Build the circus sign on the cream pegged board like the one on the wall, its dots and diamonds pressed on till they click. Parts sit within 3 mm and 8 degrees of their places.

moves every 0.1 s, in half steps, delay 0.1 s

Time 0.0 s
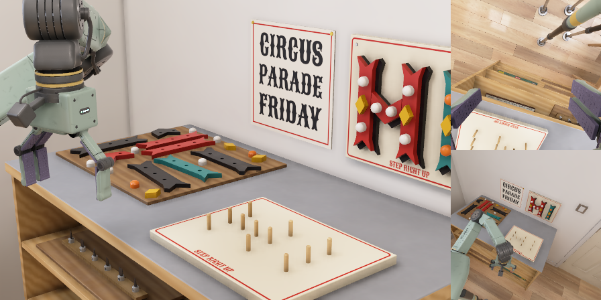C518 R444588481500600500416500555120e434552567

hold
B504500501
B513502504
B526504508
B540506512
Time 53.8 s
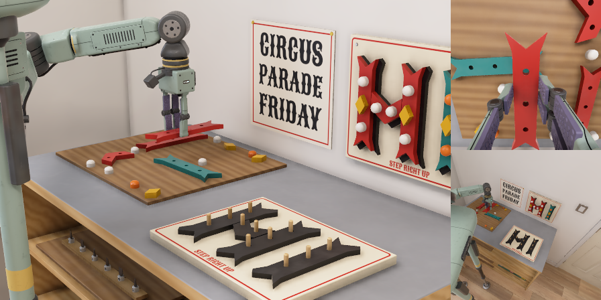C518 R472616658500600501439499579035e384570663

R529500390
R527500392
R529500390
R528500394
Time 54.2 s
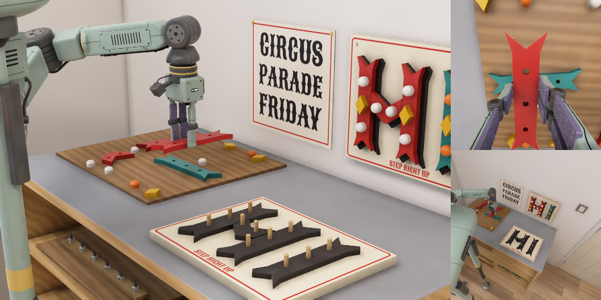C518 R478616635500600501439499579035e394568662

R528500394
R527500392
R527498391498502500500
R527498391
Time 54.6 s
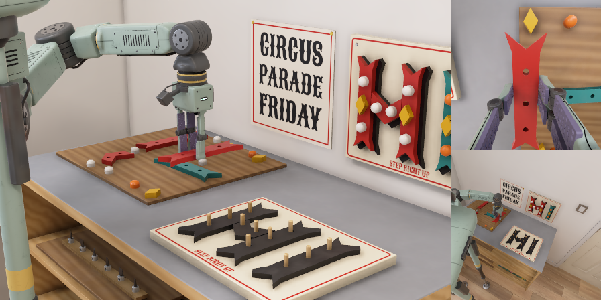C518 R483616613500600501439500579035e409564659

R527500392
R527502392
R527500392
R529500390
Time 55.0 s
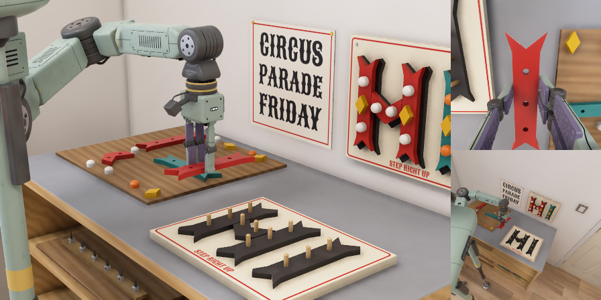C518 R489617591500600500440499580035e426561652

R529502390
R528504394
R525506399
R522512414
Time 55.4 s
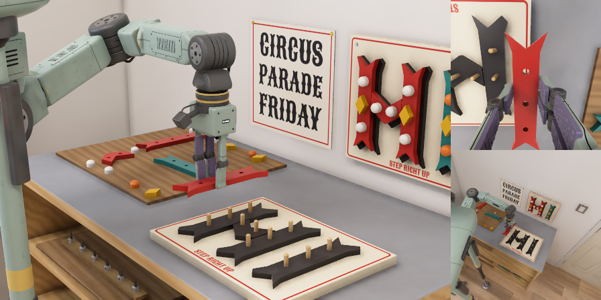C518 R495617569499600500440499580035e443558640

R515518443
R508516473
hold
hold
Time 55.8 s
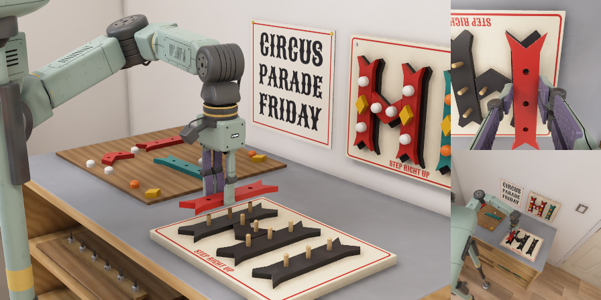C518 R497620559500600500440500580035e449559635

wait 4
R498500500
hold
hold
hold
R500508502
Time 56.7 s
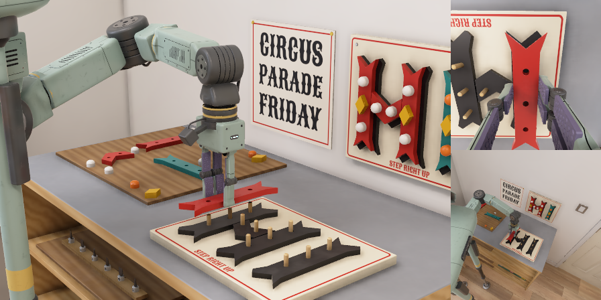C518 R497620559500600500440500580035e449559635

R499514502
R498518500
R500518500
R500520500
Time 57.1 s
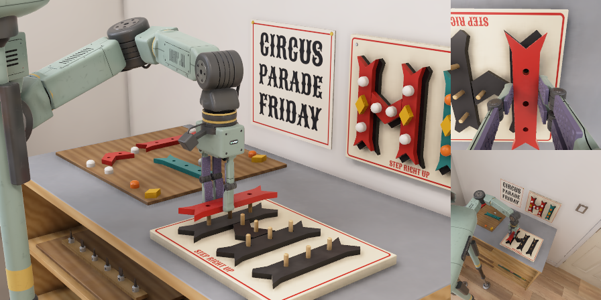C518 R497623559500600500440500580035e449561636

R500520500
R498524500500500500500
R499524502
R499516502
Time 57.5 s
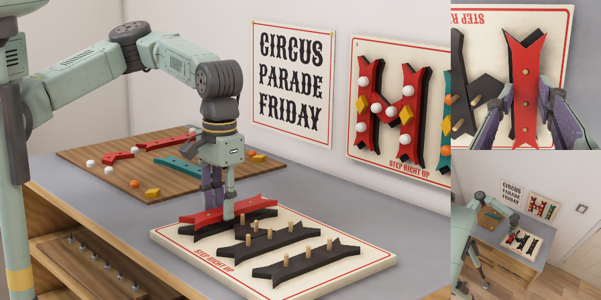C518 R497628559500600500440500580035e450562636

hold
hold
R498500500500500500513
hold
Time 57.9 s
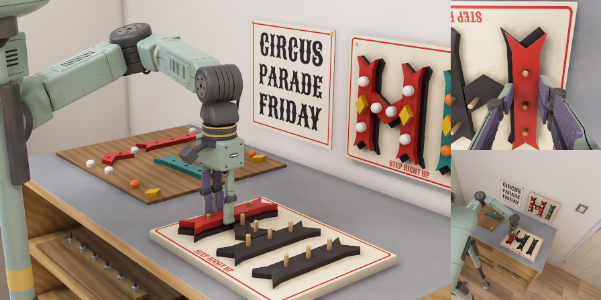C518 R497629559500600500440500580037e450563636

hold
hold
R502496500
R502482501
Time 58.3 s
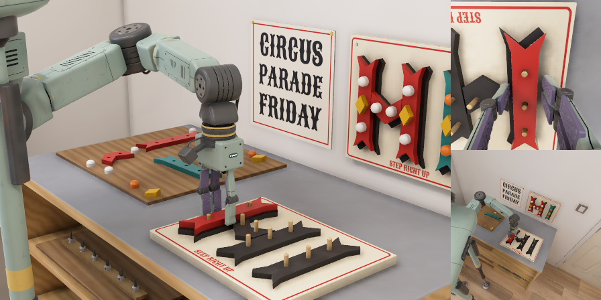C518 R497629559500600500440501580048e450563636

R500464502
R495450514
R491448531500494500500
R485460565500476502500
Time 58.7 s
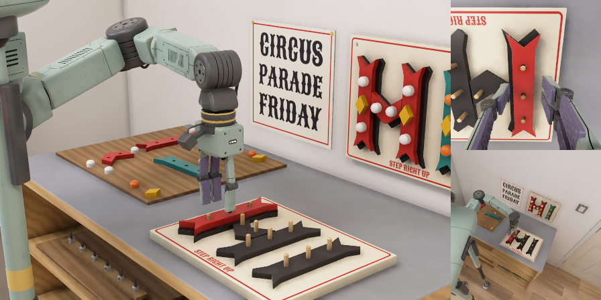C518 R496620562501600499439501579048e446559638

R480474595500456502500
R476486611500440500500
R475494615500432500500
R475498615500428500500e409504549
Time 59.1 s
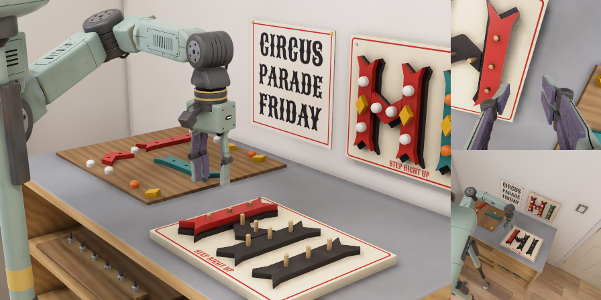C518 R491616583500600499414501550048e429556649

R477500615500428502500e417524547
R475500615500430502500e417520539
R473500618502428501500e413504530
R474500613502428500500
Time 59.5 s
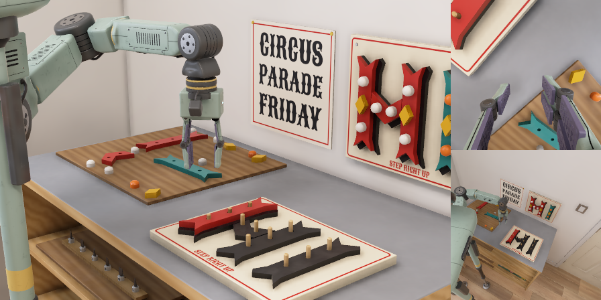C518 R486616607500600499400500502048e411559657

R474502613502428500500
R475506615500430502500
R475510615500432502500
R476520611500440500500
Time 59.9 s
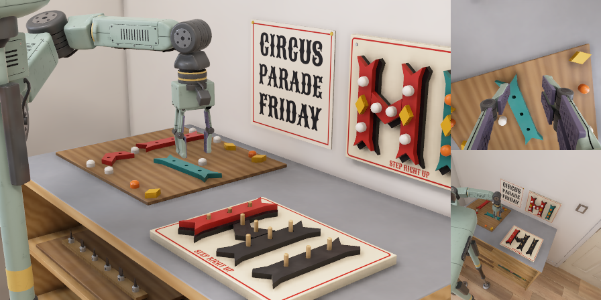C518 R481617630500600499411500453048e395559659

R478530602502452500500
R484536570502472500500
R493536537
R499524513
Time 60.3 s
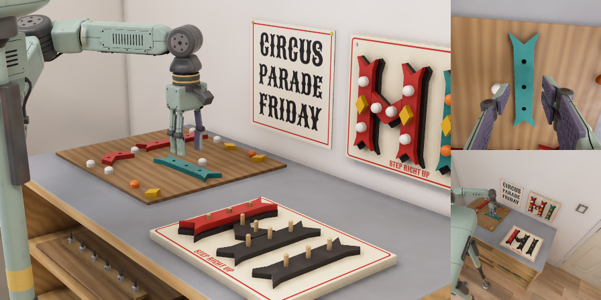C518 R477624645500600500425500434048e388562661

hold
hold
hold
hold
R501510498
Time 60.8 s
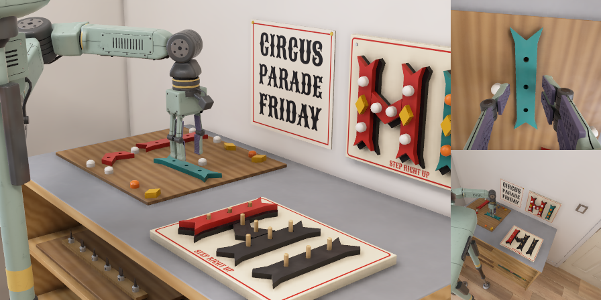C518 R477625646500600500424500434048e388562661

R501520498
R501532498
R500536500
R500532500
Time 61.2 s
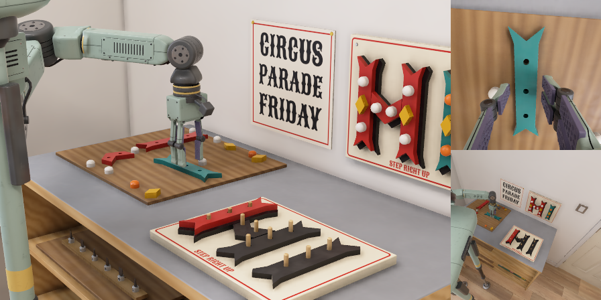C518 R478631645500600500424500435048e389565662

R500522500
R500512498
R500504500
hold
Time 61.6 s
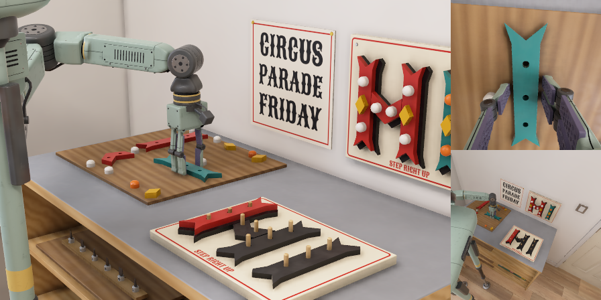C518 R478634645500600500424500435048e389566662

hold
R500500500500500500478
hold
hold
hold
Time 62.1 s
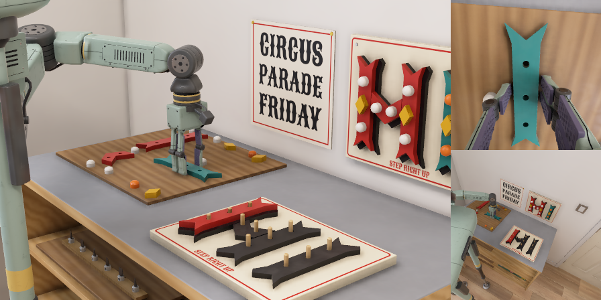C518 R478634645500600500424500435037e389566662

hold
hold
hold
hold
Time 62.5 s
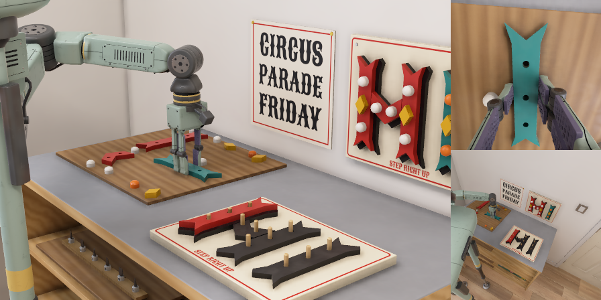C518 R478634645500600500424500435035e389566662

R500488500
R500470500
R504448491500498500500
R510432475500496500500
R523430449500490502500
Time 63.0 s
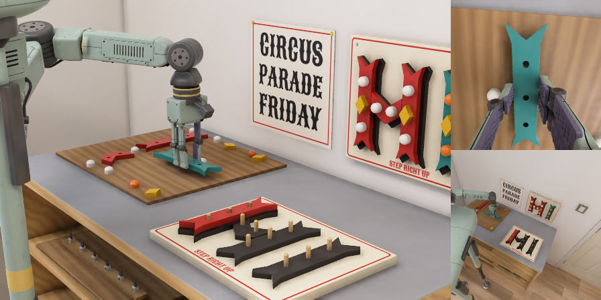C518 R478627644501600500425500434035e389562661

R537446423500478502500
R546466402500468500500e574490490
R549484395500462500500e578504491
R548496394498460499500
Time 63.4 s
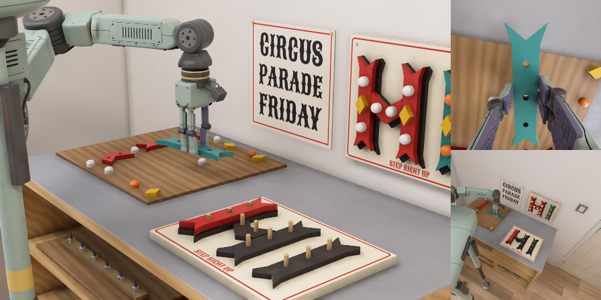C518 R486617628500600501437500422035e403558658

R549498395498460500500e587498479
R550500393500458500500e591508478
R550502393500458500500e593504469
R549500395500458498500e589492458
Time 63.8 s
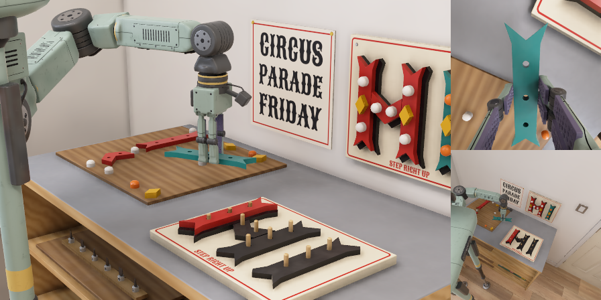C518 R496616606499600501462500408035e422557653

R549498395500458498500e589508458
R547500396500460498500e588514454
R549500395498460499500
R549500395500460500500
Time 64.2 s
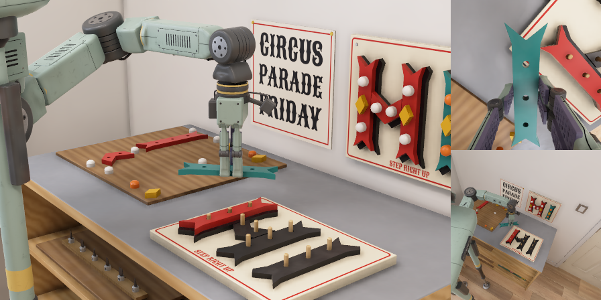C518 R506617585500600501490500401035e440558643

R550498393500458500500
R549500395500458498500
R547500398500460498500
R549498395500460498500e569522421
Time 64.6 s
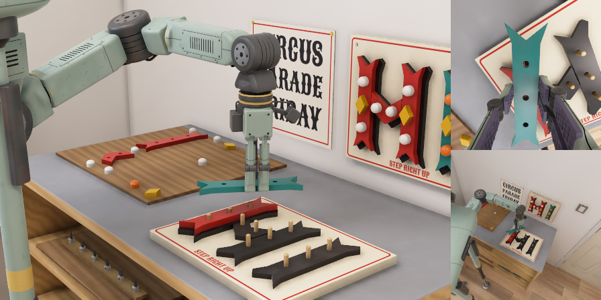C518 R516616563499600500519500402035e455555626

R548500394500458498500e568528415
R549502395500458498500
R548502394500460498500
R549502395500466498500
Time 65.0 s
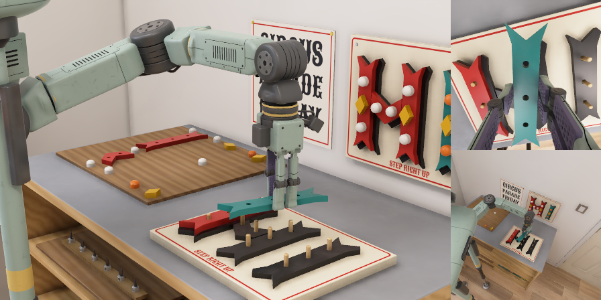C518 R526616541499600500547501412035e468559607

R548508400500476498500
R541514414500486498500
R527518444500494498500
R516516473
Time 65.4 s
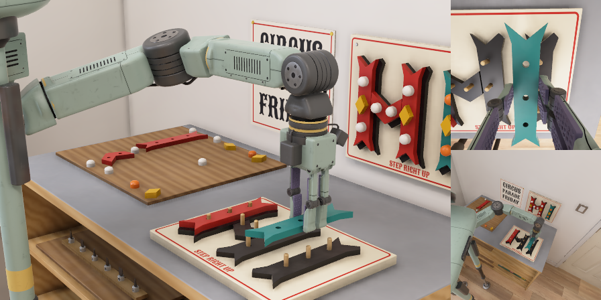C518 R534619522499600501560501420035e475562588

hold
R501502498
hold
hold
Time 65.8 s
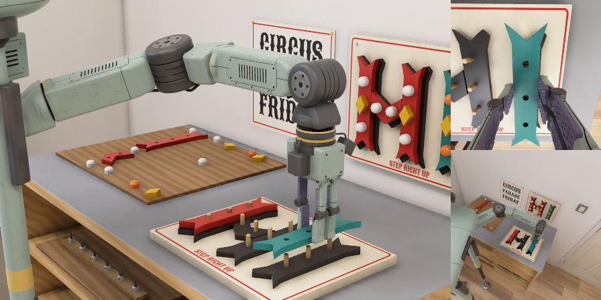C518 R536620520500600500560500420035e475563587

R500506500
R500514500
R500518500
R500518502
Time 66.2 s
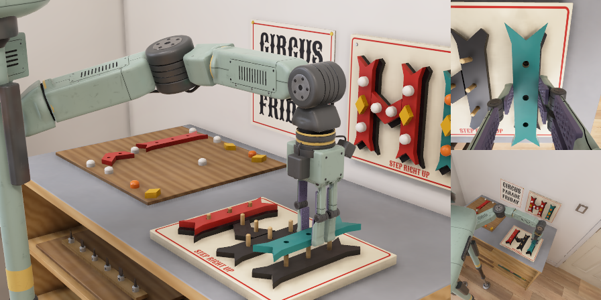C518 R536622520500600500560500420035e475563587

R500520502
R500524500
R500526500
R500524500
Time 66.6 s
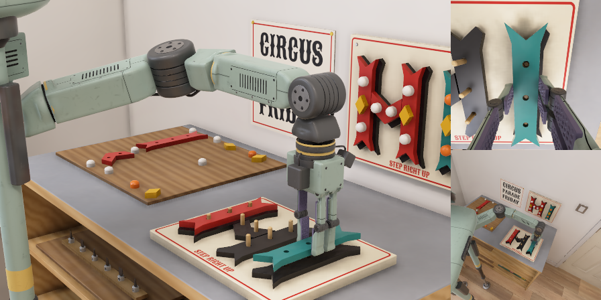C518 R536627520500600500560500420035e476566587

R500514500
hold
hold
R500500500500500500513
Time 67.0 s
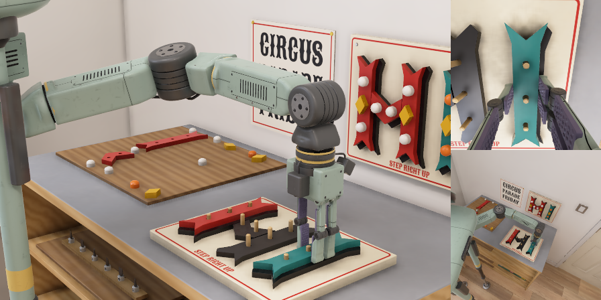C518 R536629520500600500560500420035e476567588

hold
hold
hold
R500496500
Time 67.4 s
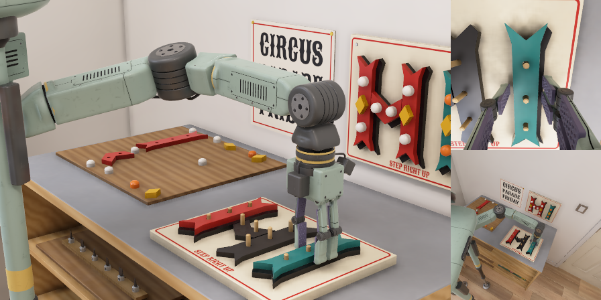C518 R536629520500600500560500420048e476567588

R500480500
R499462502
R495450512
R488450528
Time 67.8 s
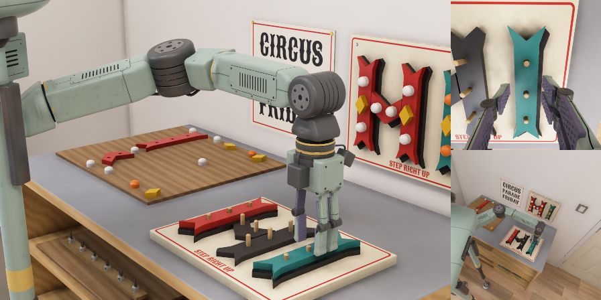C518 R536623521500600500560500420048e475564588

R475460560
R464474589
R458486607
R454494608
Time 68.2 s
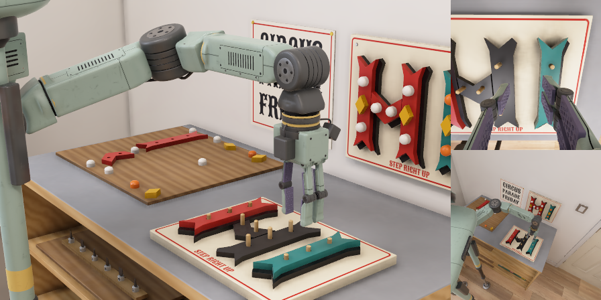C518 R530617534501600500560500420048e471560599

R453498610
R454500608
R455500610
R455500610
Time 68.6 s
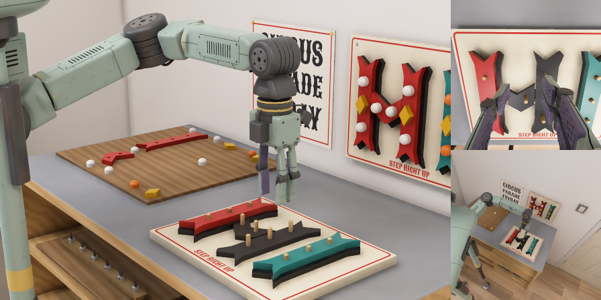C518 R520616559501600500560499420048e457556624

R455500610
R454502608e428508577
R453502612
R454502608
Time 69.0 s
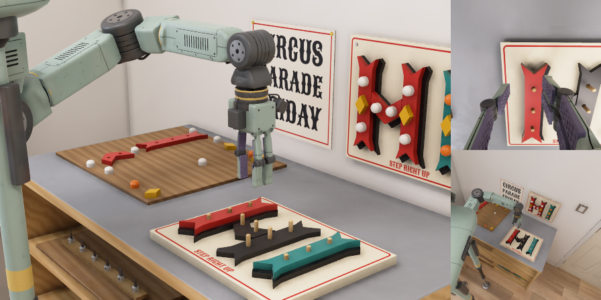C518 R510616581501600500560499420048e442557641

R456500607
R456500607
R454500608
R455500610
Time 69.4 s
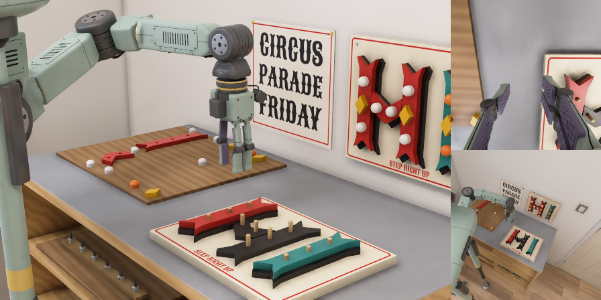C518 R502616600501600500560500420048e429558649

R456500606
R456500607
R454500608
R455500610
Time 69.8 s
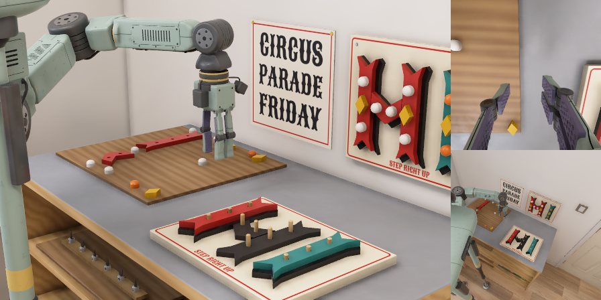C518 R491616625500600500560500420048e407560658

R456500606
R455500610500498502500
R455500610e439520511
R453502610
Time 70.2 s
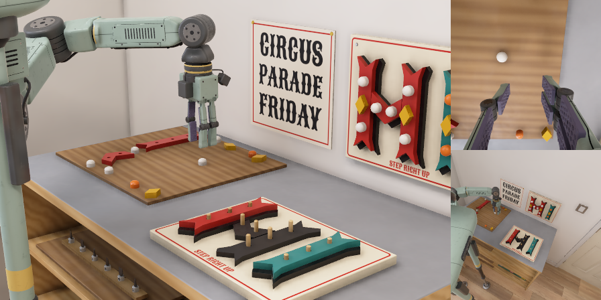C518 R482616647500600499561500421048e393563661

R454502608
R454500608
R454500608
R455502610
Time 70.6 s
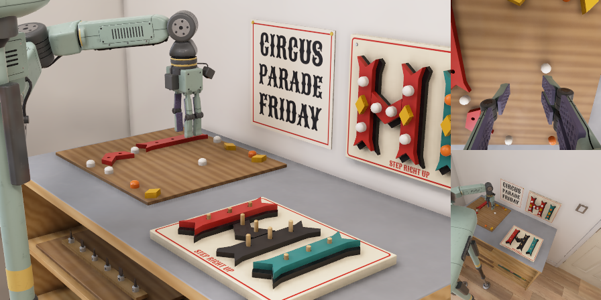C518 R474616667500600499561500421048e386565662

R456506606
R456510607
R457520603
R461530594502500500500
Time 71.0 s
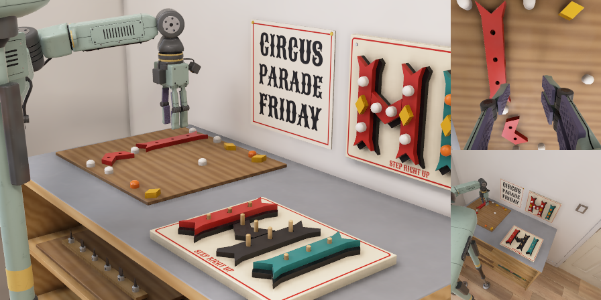C518 R464618691500600499561499421048e379569662

R473536566
R486536536
R497524511
hold
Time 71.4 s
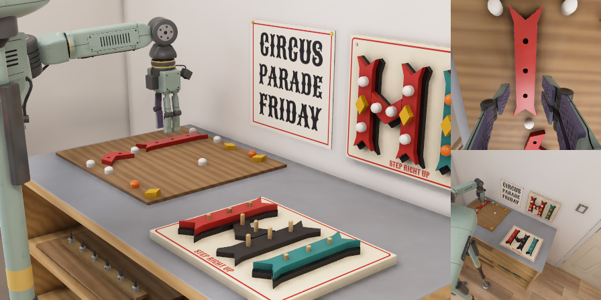C518 R460625701500600499561500421048e378572663

hold
R500500500
R500502500
R500510500
R502520500
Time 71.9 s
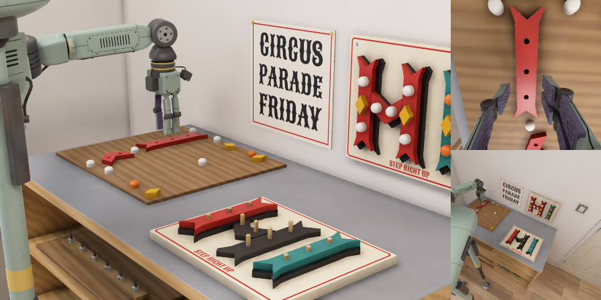C518 R459625701500600500561500421048e378573663

R502532500
R501536498
R500532498
R500522500
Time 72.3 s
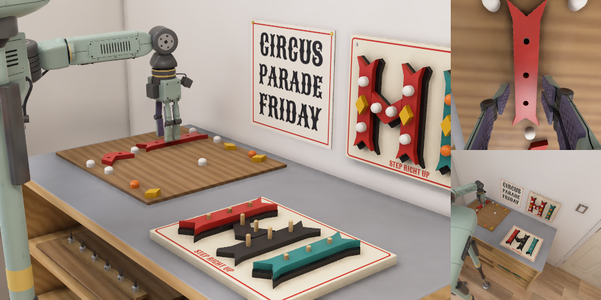C518 R460631701500600500561500421048e378575663

hold
R500504500
hold
hold
R500500500500500500478
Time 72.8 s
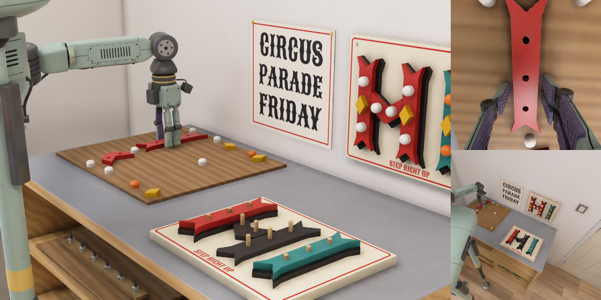C518 R460634701500600500561500421048e377576663

hold
hold
hold
hold
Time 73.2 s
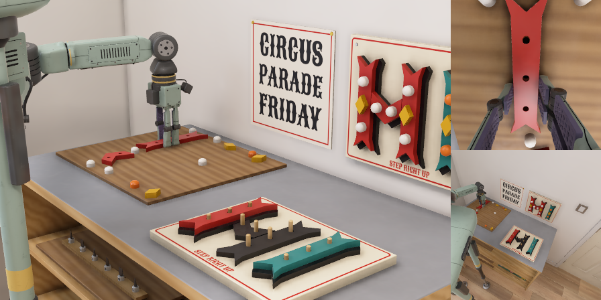C518 R460634701500600500561500421036e377576663

hold
hold
hold
R500490500
R500472500
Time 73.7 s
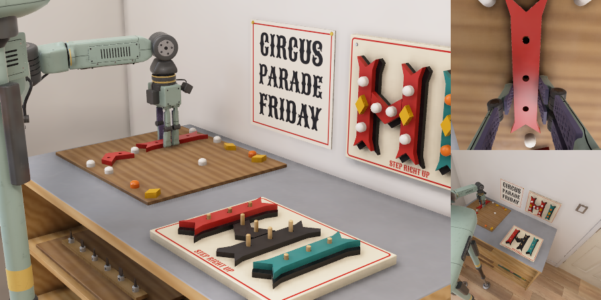C518 R460634700500600500561500421035e377576663

R502448491
R508432475
R516430449
R526448422
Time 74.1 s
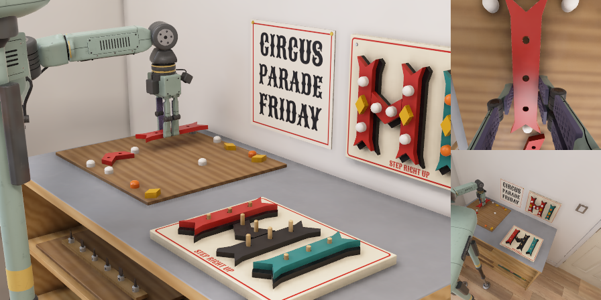C518 R461623697500600500561500421035e378570662

R534468401
R537482392
R537492390e516494500
R537500388
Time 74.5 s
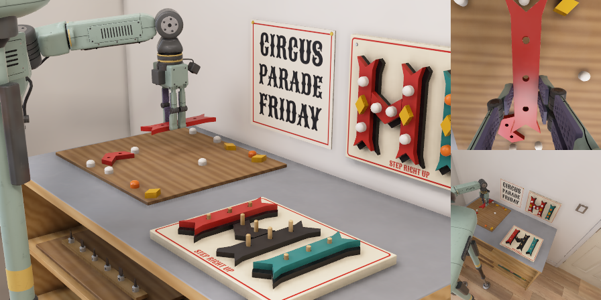C518 R468616677500600501561501421035e380566661

R537500390
R538500388
R537500388
R537500388
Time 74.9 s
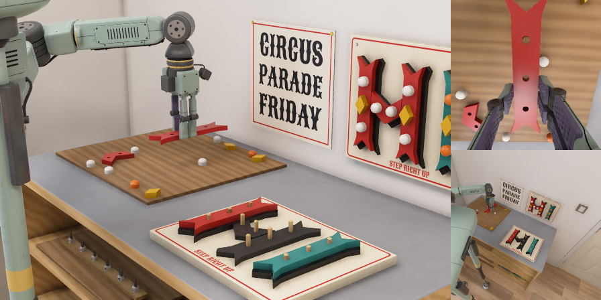C518 R475616654500600501561501421035e387563661

R537500390
R538500388
R537500390
R537500392
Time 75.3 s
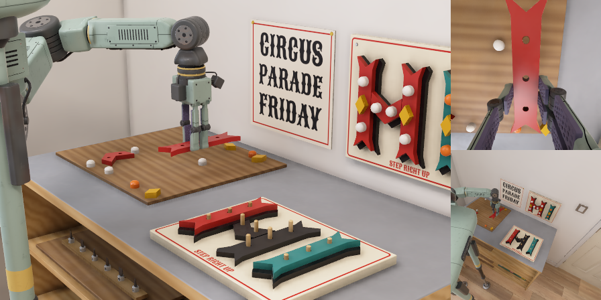C518 R482616634500600501561501421035e396561660

R537500388
R538500386e581490478
R537500388e584492473
R537498390
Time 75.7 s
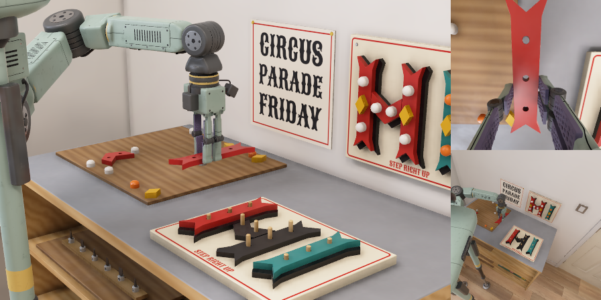C518 R489616611500600501561501421035e411558656

R537498390
R537498390e589508460
R537500388e596526456
R537502390e591520449
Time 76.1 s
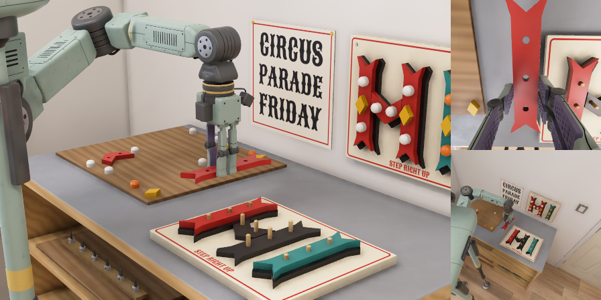C518 R498616586500600500561501421035e435558646

R538500388
R538500388
R537500390
R537502388
